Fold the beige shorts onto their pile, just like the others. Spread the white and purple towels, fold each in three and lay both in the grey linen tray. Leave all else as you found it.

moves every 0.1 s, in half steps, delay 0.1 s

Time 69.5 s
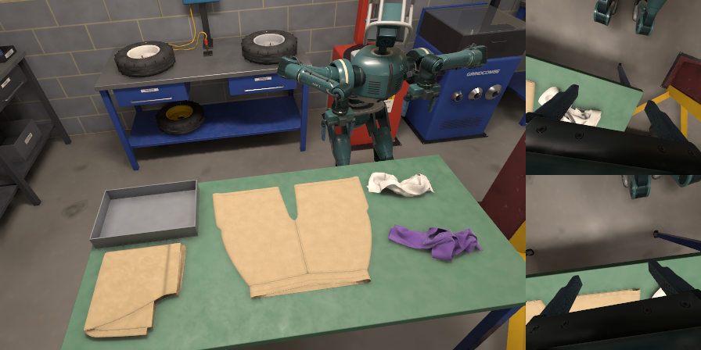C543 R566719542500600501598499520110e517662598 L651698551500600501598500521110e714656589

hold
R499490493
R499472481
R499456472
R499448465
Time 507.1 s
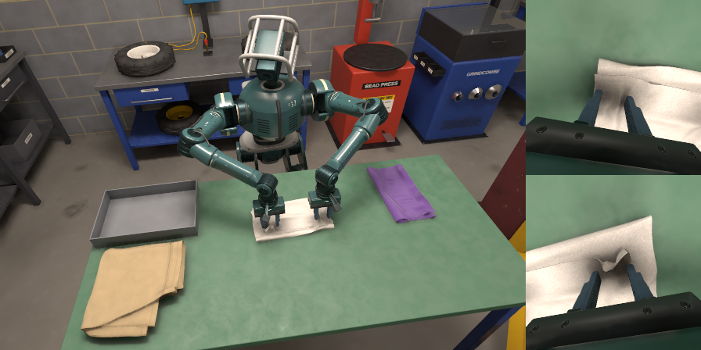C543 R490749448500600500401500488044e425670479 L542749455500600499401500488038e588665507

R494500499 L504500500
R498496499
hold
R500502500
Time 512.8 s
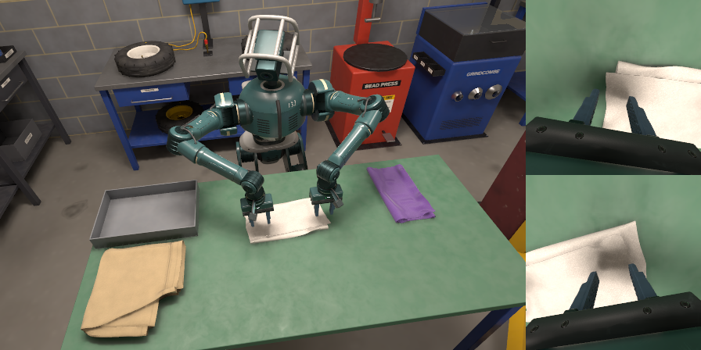C543 R481742445504600501401504487050e415669482 L543743455501600500401501488046e589663508

R498488504499478506500 L498484499500522500505
R499490502500472500500 L497486501500528500500
R499490502500470500504 L496488503500530500503
R496490503500470500500 L496490503500530500500
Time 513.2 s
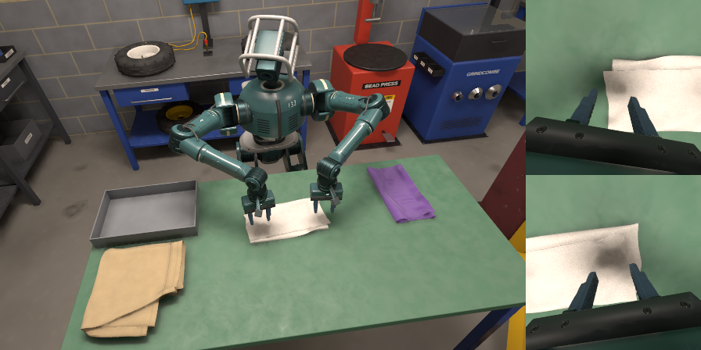C543 R481739446499600500404499471056e418668482 L543739455500600500400500505054e590662508

R496490503500468500500 L496490503500530500503
R496492503500468500500 L496490503501532498500
R495494504500468500505 L495492504501534498503
R495494504500466500500 L494492503500534500500
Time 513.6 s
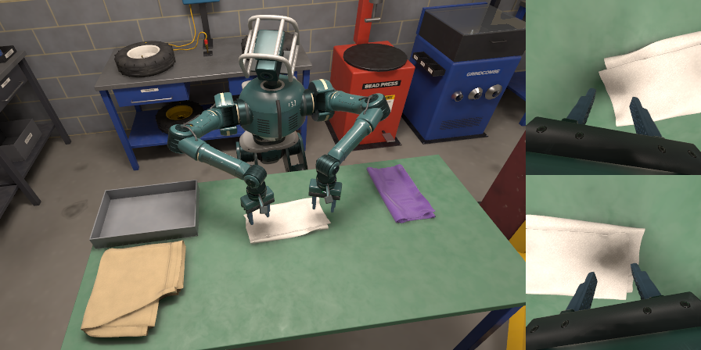C543 R480737447499600500414499449061e416668483 L542737456501600500404501529060e590662509

R495494504500466500500 L494492503500534500504
R498496504500466500500 L494496503502534501500
R498498504500466500504e496496503 L494498503502534501500
R498500504500466500500 L496498503500534500500
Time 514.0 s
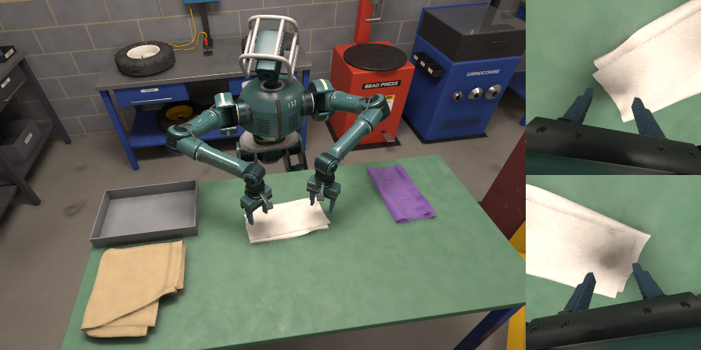C543 R479736447499600500430500428065e415668483 L540736457501600501415500553064e590663509

R498500504500466500500 L495500504500534500504
R498502504500466500500 L494502503500534500500
R498502504500466500503 L495502502500534500500
R498504504500468500500 L495504502500532500500
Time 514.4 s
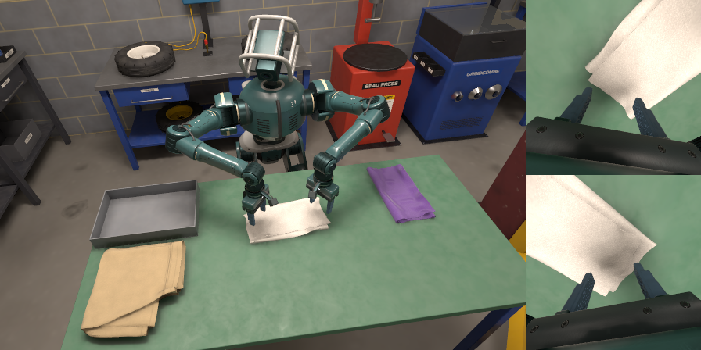C543 R479736448499600500451500413069e414668483 L539736457501600500432500573068e591664508

R498506504500468500500 L496504503500532500503e498500499
R499506502500470500500 L496506503500530500500
R499506502500470500503 L495506502500530500500
R499506502500470500500 L496508500500528500500
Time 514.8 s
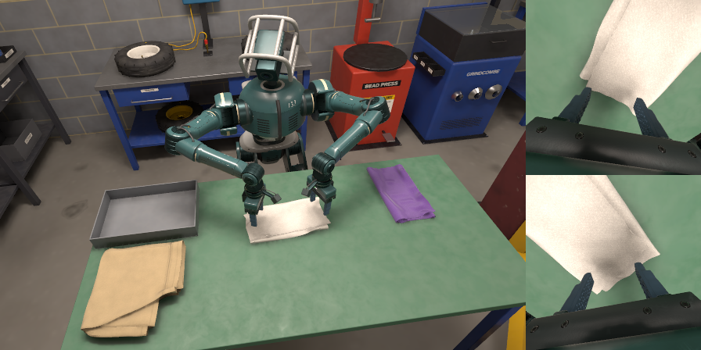C543 R478737449499600500474500404072e413670483 L538737458501600500451500587071e591664508

R499508502500472500500 L497508501500526500500
R499508502500476500500 L496508503502526501500
R499508502500476500500 L496508503502526501503
R499508502500478500500 L497508501500522500500
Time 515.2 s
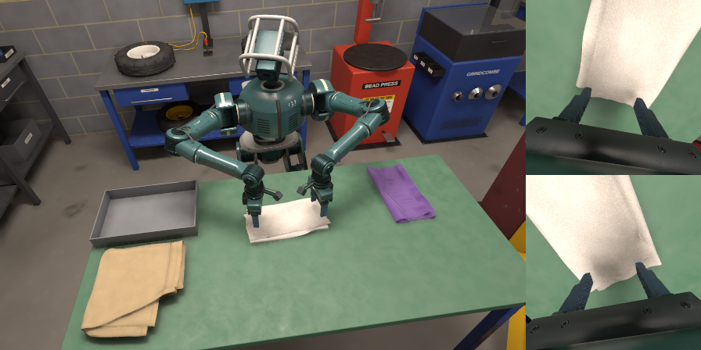C543 R478739449499600501494501400072e413671483 L537738458500600501470499595071e591666507

R499508502500480500503 L497508501500520500500
R499508502498482499500 L497508501500518500500
R501506503498484499500 L497508501500516500500
R502504501500490500500 L497504501500510500500
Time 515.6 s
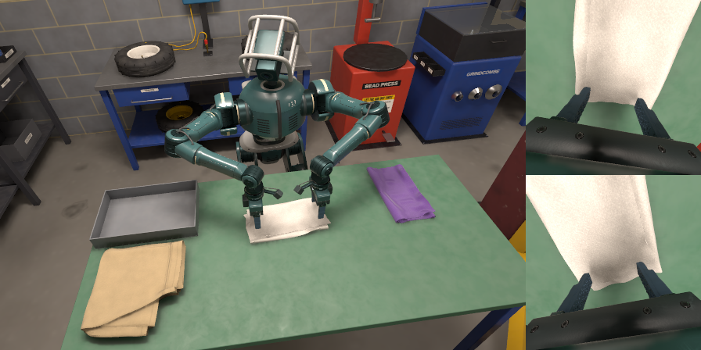C543 R478741450500600500509500400075e412673483 L537740458501600501485500599074e591668507

R500502500
hold
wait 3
R503508499 L498510499
R503516499e506502497 L496518500
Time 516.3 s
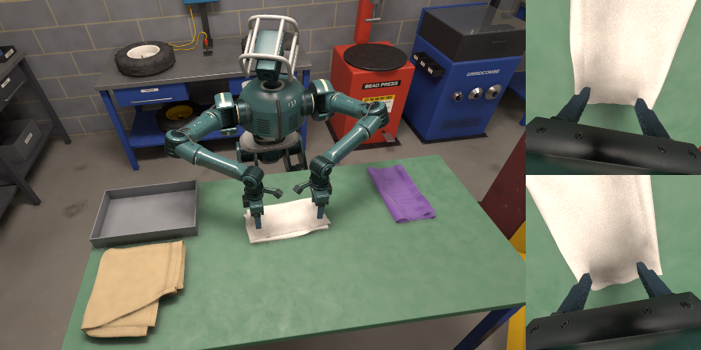C543 R478741450499600500512500401075e412673483 L537740458501600501488500599074e591668507

R504522497e506502497 L495522502
R504520497 L495522502
R503520499 L495522502499500502500
R503518499 L496520500
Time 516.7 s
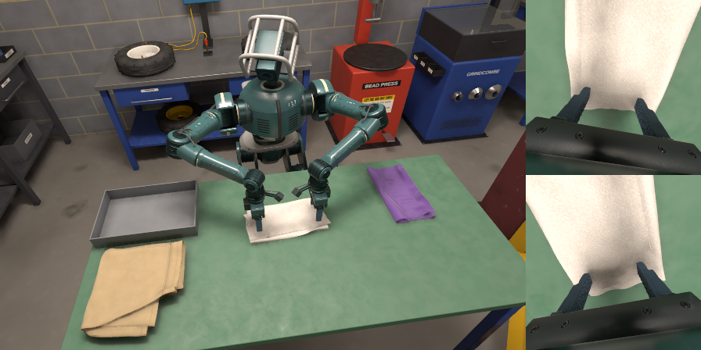C543 R479745449499600500512500401075e413674482 L536745458501600501488500599074e590670506

R503512499 L498512499
hold
hold
hold
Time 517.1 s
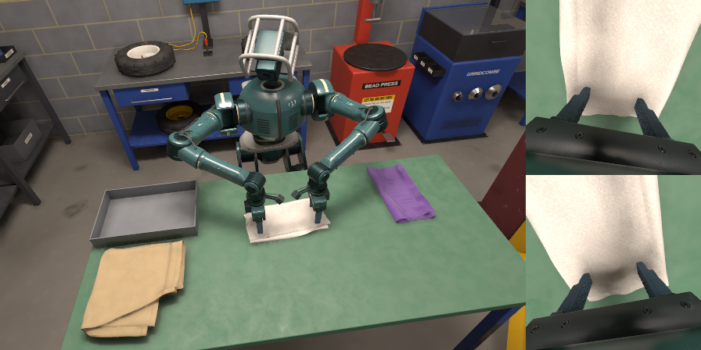C543 R479748449499600500512500401075e414675482 L535748458500600500488500599074e590672505

R500502500 L500502500
R500504500 L500506500
R500508500 L500508500
R500510500 L500508500
R500510500 L500508500
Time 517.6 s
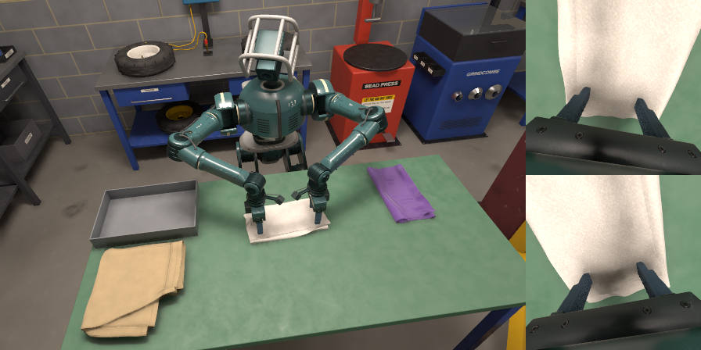C543 R479749449499600500512500401075e414676481 L535749458500600500488500599074e590672505

R500508500 L500508500
R500510500 L500508500
L500510500
R500510500
hold
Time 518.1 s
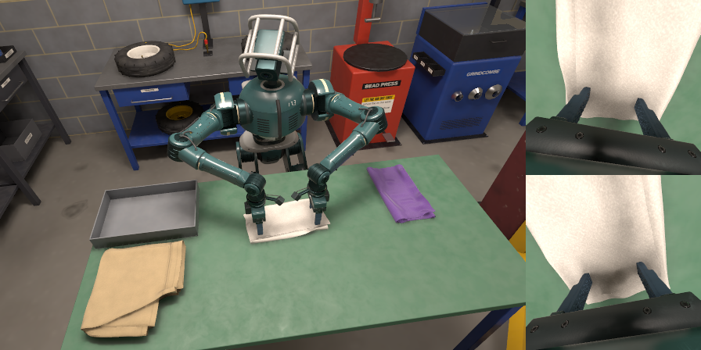C543 R479750449499600500512500401075e414676481 L535749458500600500487500599074e590673505

hold
L500508500
R500510500498500499494 L500508500500500500495
hold
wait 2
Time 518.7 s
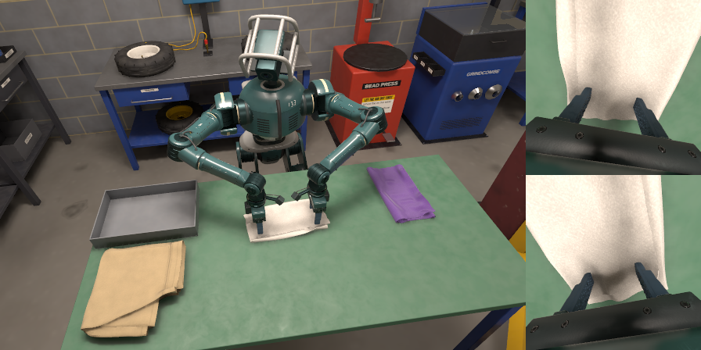C543 R479749450500600500512500401069e414676481 L535749458500600500487500599069e590673505

R499510497500500500495 L500508500500500500494
hold
hold
R498508499
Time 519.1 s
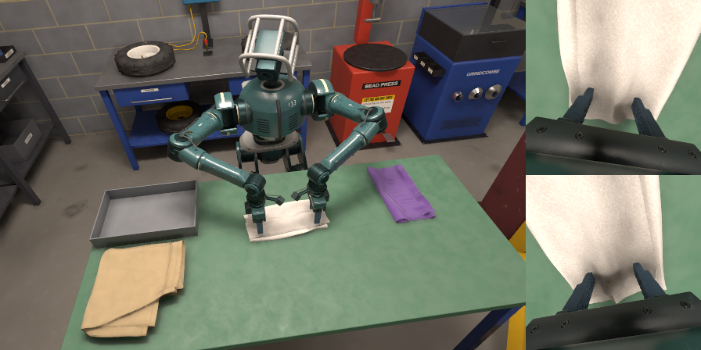C543 R479750449500600500512500401064e414676481 L535749459500600500487500599064e590673505

R498510499500500500494 L500510500500500500495
hold
L501508498
hold
R498510499500500500494 L500508500500500500494
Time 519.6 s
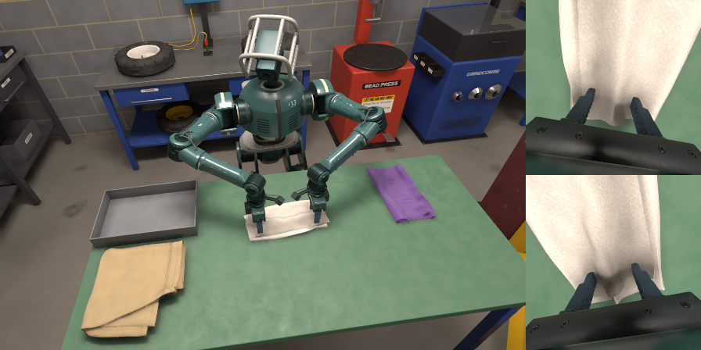C543 R479750449500600500512500401059e414676481 L535749459500600500488500599059e590673505

L500510500
hold
L501508498
R500510500500500500495 L501508498500500500495
hold
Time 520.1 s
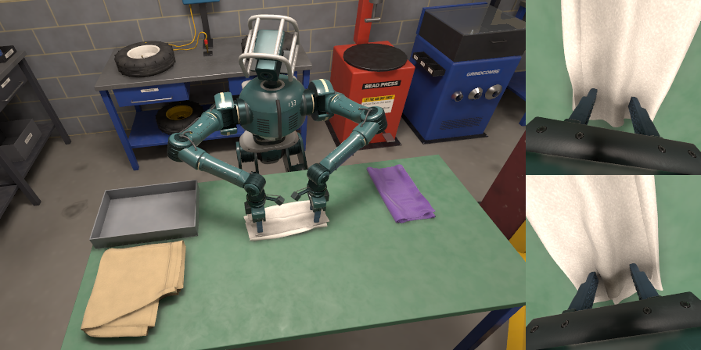C543 R479749449500600500512500401053e414676481 L535749459500600500488500599053e589673505

hold
L500510500
R498510499500500500494 L500510500500500500494
hold
L503508499
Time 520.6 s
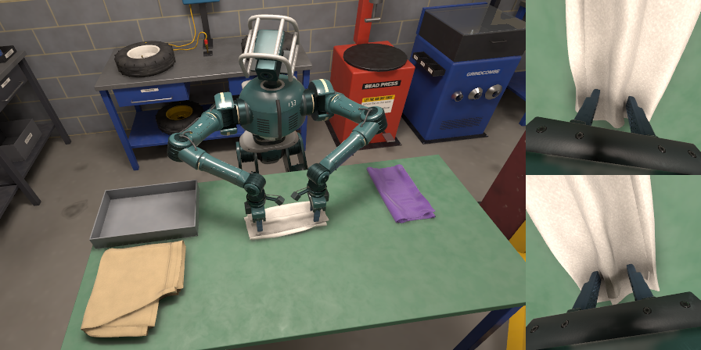C543 R479749449500600500512500401043e414676481 L535749459500600500488500599043e589673505

hold
R498510499500500500494 L501510498500500500494
hold
hold
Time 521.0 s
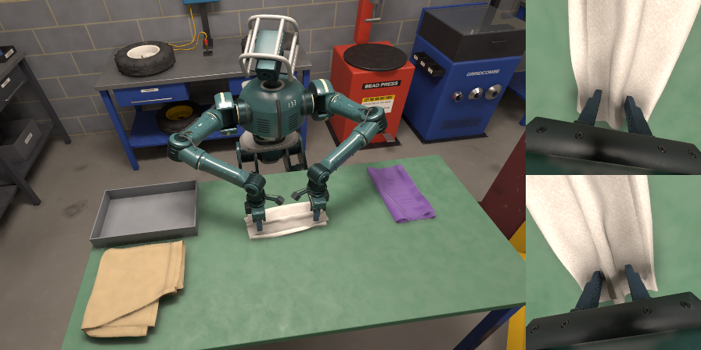C543 R479749449500600500512500401037e414676481 L535749458500600500488500599037e590673505

L502508501
R500512500500500500494 L502508501500500500495
hold
R500510500 L501510498
hold
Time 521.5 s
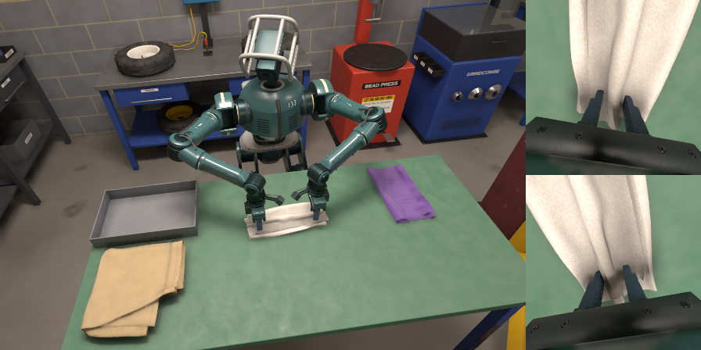C543 R479749449500600500512500401032e414676481 L535749459500600500488500599033e590673505

R498510499500500500495 L501510498501500498494
hold
L501508498500500500500
hold
R500510500502500501493 L503510499500500500494
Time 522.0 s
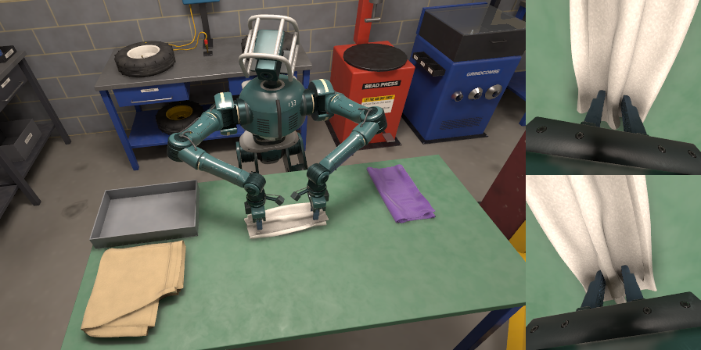C543 R479749449500600499512499401027e414676481 L535749459500600500488500599028e589673505

hold
L502508501
R499512502
R499510502500500500494 L500510500500500500494
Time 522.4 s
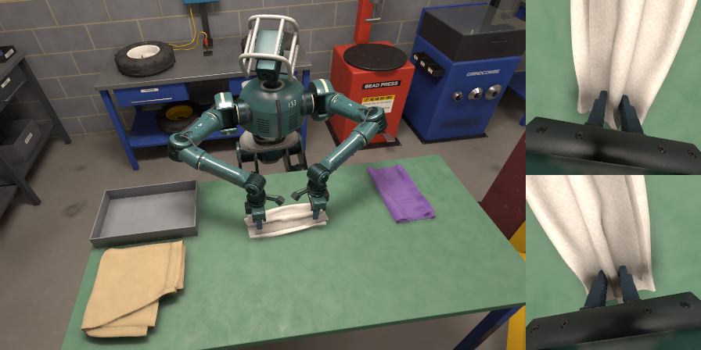C543 R479749449500600500512500401021e414676481 L535749458500600500488500599022e590673505

hold
L502508501
hold
R499512502503500499494 L502510501503500499494
hold
